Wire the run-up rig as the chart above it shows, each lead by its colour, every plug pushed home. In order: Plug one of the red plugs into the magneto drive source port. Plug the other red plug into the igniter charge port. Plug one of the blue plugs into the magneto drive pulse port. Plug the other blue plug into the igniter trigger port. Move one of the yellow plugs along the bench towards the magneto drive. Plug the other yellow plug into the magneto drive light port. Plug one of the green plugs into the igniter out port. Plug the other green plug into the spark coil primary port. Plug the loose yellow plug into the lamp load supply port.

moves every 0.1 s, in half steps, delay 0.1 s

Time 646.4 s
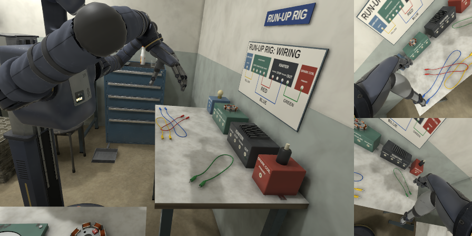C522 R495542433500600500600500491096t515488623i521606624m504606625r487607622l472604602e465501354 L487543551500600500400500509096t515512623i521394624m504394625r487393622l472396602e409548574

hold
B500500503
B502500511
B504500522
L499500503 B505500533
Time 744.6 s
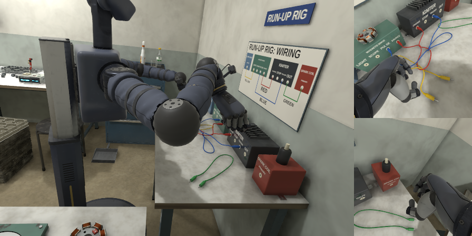C522 R556567404520597516561500421011t517528606i517566607m506543574r490540566l479539559e505539343 L525604521481594471404488525012t518472606i518434607m506457574r490460566l479461559e443558583

L494500468495536493500
L494500468496534495500
L495500465496534495500
L493500466494534496500
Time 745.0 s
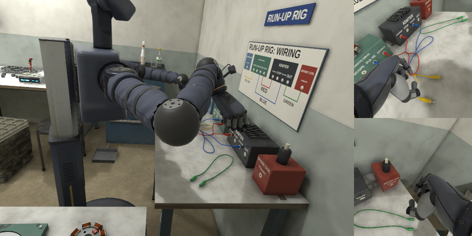C522 R556567404520597516561500421011t517528606i517566607m506543574r490540566l479539559e505539343 L524604514477594474414493550012t518472606i518434607m506457574r490460566l479461559e446561581

L494502468494534496500e523508482
L495508472494532496500
L497514475495526498500
L497524482497518499500
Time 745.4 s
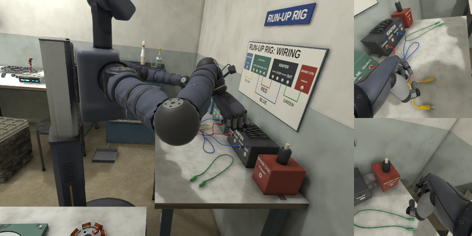C522 R556567404520597516561500421011t517528606i517566607m506543574r490540566l479539559e505539343 L522605507474594476429499571012t518472606i518434607m506457574r490460566l479461559e451564577

L498532490499510498500
L499524496
hold
hold
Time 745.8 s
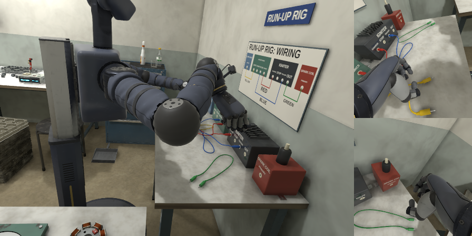C522 R556567404520597516561500421011t517528606i517566607m506543574r490540566l479539559e505539343 L522611504473593477436500577012t518472606i518434607m506457574r490460566l479461559e453567574

L489512494
L482526486
L478530483
L479528485
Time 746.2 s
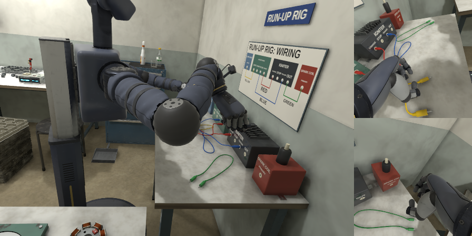C522 R556567404520597516561500421011t517528606i517566607m506543574r490540566l479539559e505539343 L520614502473593477436500577012t518472606i518434607m506457574r490460566l479461559e452569574

L484528487
L490528491
L494524496
L497518499
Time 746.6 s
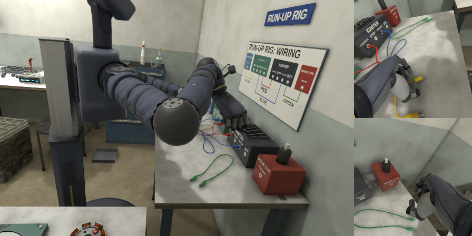C522 R556567404520597516561500421011t517528606i517566607m506543574r490540566l479539559e505539343 L516620500473593477436500577012t518472606i518434607m506457574r490460566l479461559e450572574

L500510500
L500506500
hold
hold
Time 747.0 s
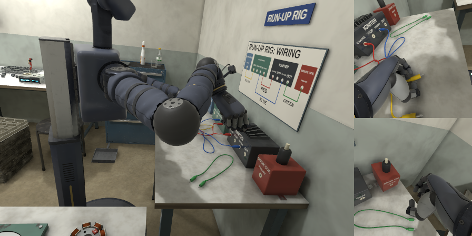C522 R556567404520597516561500421011t517528606i517566607m506543574r490540566l479539559e505539343 L516623499473593477436500577012t518472606i518434607m506457574r490460566l479461559e449574574

hold
Lt500495500i501505500
hold
Li500505500
Li500505500
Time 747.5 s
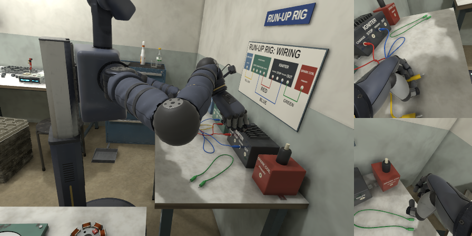C522 R556567404520597516561500421011t517528606i517566607m506543574r490540566l479539559e505539343 L516623499473593477436500577005t518468606i518439608m506457574r490460566l479461559e449574574

Lt500499500i500505500
Lt500498500i501505500
Lt500497500i501505500
Lt500499499i500502499
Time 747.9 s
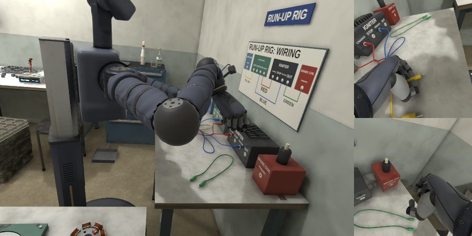C522 R556567404520597516561500421011t517528606i517566607m506543574r490540566l479539559e505539343 L516623499473593477436500577001t518466606i519443608m506457574r490460566l479461559e449574574

Lt501495497i501506496m500500498r500500498l500500498
Lt501490494i502510493m500500497r500500497l501500497
L500496500t501489494m500500497r500500497
L500488500t501487494i502512493m500500497r500500497l501499497e505488502
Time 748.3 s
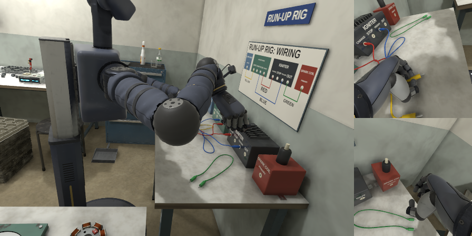C522 R556567404520597516561500421011t517528606i517566607m506543574r490540566l479539559e505539343 L516623499473593477436500577000t518465606i519444608m506456571r490460563l479461557e449574574

L500480500t501489495i502511494m500500497r500500497
L500472500t500494497i500507496m500500497r500500497l500500498
L500466500t500495498i499506497m500500497r500500497l500500498
L500462500m500500497l500500498
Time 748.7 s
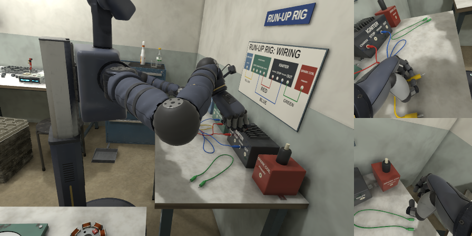C522 R556567404520597516561500421011t517528606i517566607m506543574r490540566l479539559e505539343 L516618499473593477436500577000t518465606i519444608m506456568r490460560l479460554e450571575

L500470500m500500497r500499498l500499498
L500484500m500500497r500499498
hold
Lm500499499r499499499l500499499
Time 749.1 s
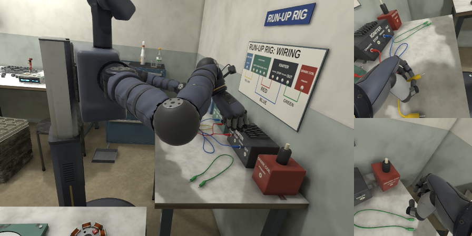C522 R556567404520597516561500421011t517528606i517566607m506543574r490540566l479539559e505539343 L516613499473594477436500577000t518465606i519444608m506456564r490459557l479459552e450569575

hold
L502492506501496502500
L508478514501484504500r500498499
L512466521503474503500
L516460524505470502500
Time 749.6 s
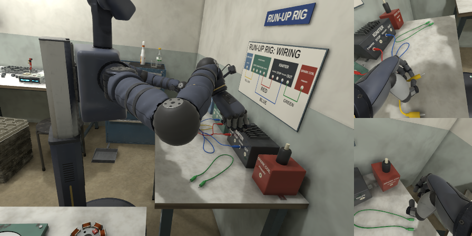C522 R556567404520597516561500421011t517528606i517566607m506543574r490540566l479539559e505539343 L517610501473593476432499573000t518465606i519444608m506455563r490458556l478459551e450567576

L516466526505468502500
L517480528503466503500e488470518
L515492526504464505500e490480513
L513496529504464505500e489484511
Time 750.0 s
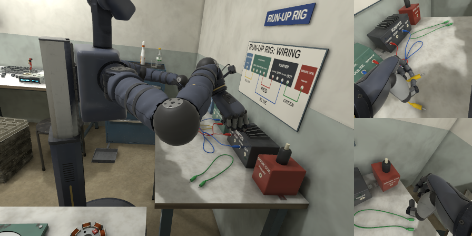C522 R556567404520597516561500421011t517528606i517566607m506543574r490540566l479539559e505539343 L521604506477594473416495554000t518465606i519444608m506455563r490457556l478459551e448561580

L513498529504466505500
L513500529504466505500
L513502527502464506500
L515502526502464506500
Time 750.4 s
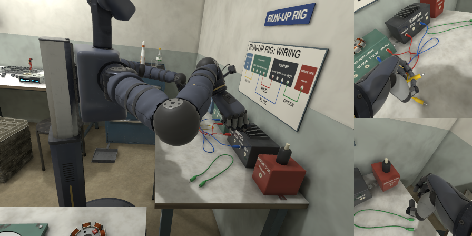C522 R556567404520597516561500421011t517528606i517566607m506543574r490540566l479539559e505539343 L524603513481593470404489526000t518465606i519444608m506455563r490457556l478459551e445558582

L515500526502466506500
L513500529502466506500
L513502529502464506500
L513502527502464506500
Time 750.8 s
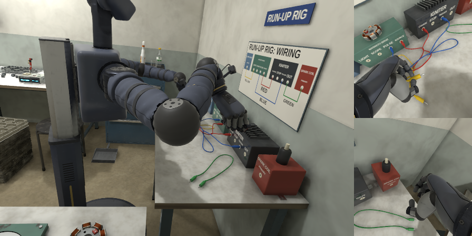C522 R556567404520597516561500421011t517528606i517566607m506543574r490540566l479539559e505539343 L527604518485593467401485503001t518465606i519444608m506455563r490457556l478459551e445557583

L513500527500464506500
L513500527500464506500
L513502527500466506500
L513502527500466504500e507494497
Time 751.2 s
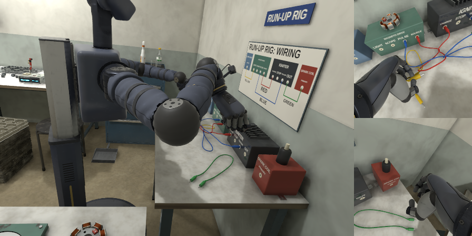C522 R556567404520597516561500421011t517528606i517566607m506543574r490540566l479539559e505539343 L531604524491593464405481476001t518465606i519444608m506455563r490457556l478459551e445557583

L513500529498464505500e507494497
L513500529498464505500e507494497
L513502527498466505500
L513502527498466507500
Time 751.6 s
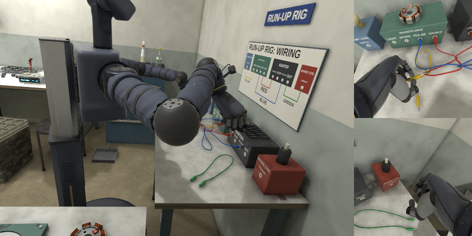C522 R556567404520597516561500421011t517528606i517566607m506543574r490540566l479539559e505539343 L534604530497592460416477451001t518465606i519444608m506455563r490457556l478459551e446556582

L513500527498464505500
L513500527498464505500
L513502527496466506500
L513500527495466504500
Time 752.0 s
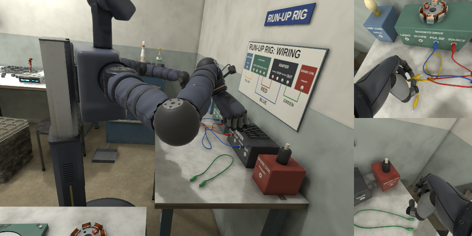C522 R556567404520597516561500421011t517528606i517566607m506543574r490540566l479539559e505539343 L537605536504591459433472431001t518465606i519444608m506455563r490457556l478459551e448556581

L513502527497464503500
L513502527497464503500
L513502527495464504500e510496494
L513500527494464502500e510496494
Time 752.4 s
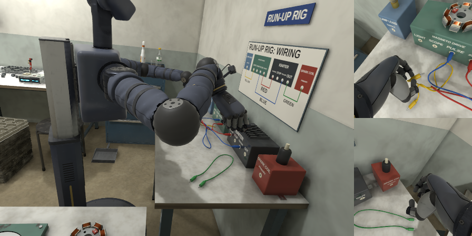C522 R556567404520597516561500421011t517528606i517566607m506543574r490540566l479539559e505539343 L540605542513590458455468417001t518465606i519444608m506455563r490457556l478459551e451556579

L511500528494466502500e510498494
L511502528494466502500e510498494
L513502527494464502500
L512502525494464502500
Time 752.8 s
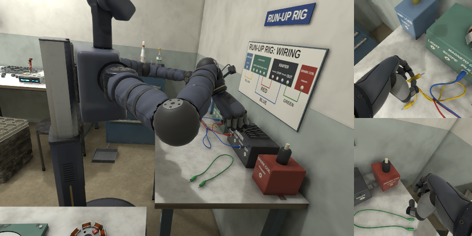C522 R556567404520597516561500421011t517528606i517566607m506543574r490540566l479539559e505539343 L544605548523588459479463410001t518465606i519444608m506455563r490457556l478459551e453556578

L514502525494466500500
L515502522496470500500
L518508519496476501500
L525512514498484501500
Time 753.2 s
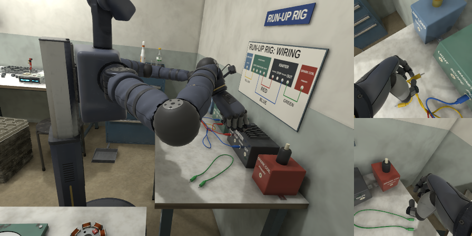C522 R556567404520597516561500421011t517528606i517566607m506543574r490540566l479539559e505539343 L547605554532587462503459409001t518465606i519444608m506455563r490457556l478459551e456556575

L529516508
L533518507499498498500
L530518505
L527516502
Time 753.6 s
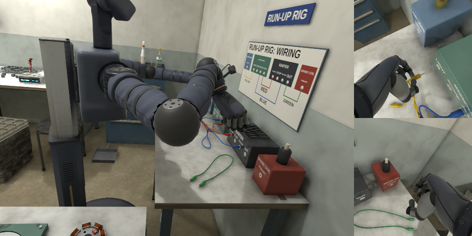C522 R556567404520597516561500421011t517528606i517566607m506543574r490540566l479539559e505539343 L553609556535586463510457410001t518465606i519444608m506455563r490457556l478459551e461558571

L518512502
hold
hold
hold
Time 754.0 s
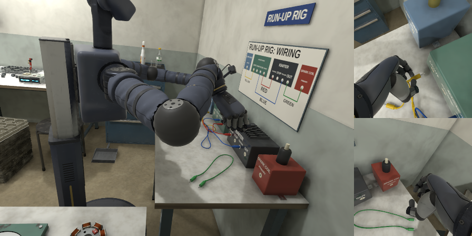C522 R556567404520597516561500421011t517528606i517566607m506543574r490540566l479539559e505539343 L558612556535586463510457410001t518465606i519444608m506455563r490457556l478459551e464559568

hold
L508500503500504504500
L516498507499506509500
L519496505500504506500
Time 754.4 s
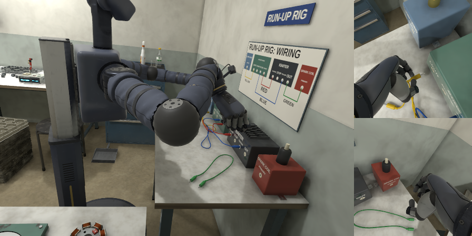C522 R556567404520597516561500421011t517528606i517566607m506543574r490540566l479539559e505539343 L558612557534586463509457410001t518465606i519444608m506455563r490457556l478459551e465558567

L518498502i502506496
L516500502
L511500502
L509498501500500500500
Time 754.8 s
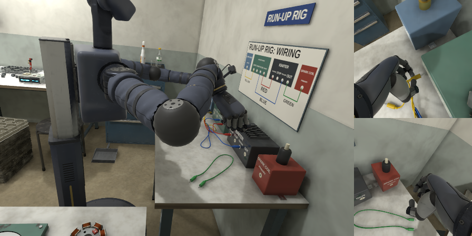C522 R556567404520597516561500421011t517528606i517566607m506543574r490540566l479539559e505539343 L562611557530587462509458410001t518465606i520444608m506455563r490457556l478459551e469557563

L509498501
L509500501
L507500502t501494498i500507496
L507500502t502493497i500508495
